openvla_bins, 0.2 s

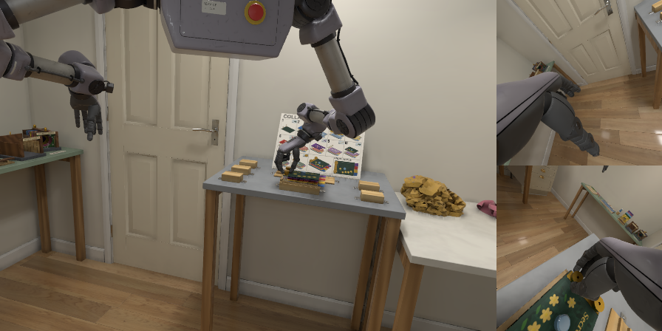R 155 19 1308, -6 97 24, -100 -4 -9, 17, tips 15 31 124, 22 64 125, 5 63 125, -11 40 60, -27 38 55. L -485 -99 1025, -7 97 24, 26 25 -93, 96, tips 15 12 123, 26 -105 124, 5 -106 125, -16 -106 122, -40 -102 103. Base. Camera 400, 7 -97 -24

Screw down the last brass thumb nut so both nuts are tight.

128 128 128 121 206 147 6 128 128 128 128 128 128 128 128 128 128 129 127 128 128 127 128 128 128 128 128 128 255 128 128 128 128 128 128 128 128 128 128 128 128 128 128 128 128 128 128
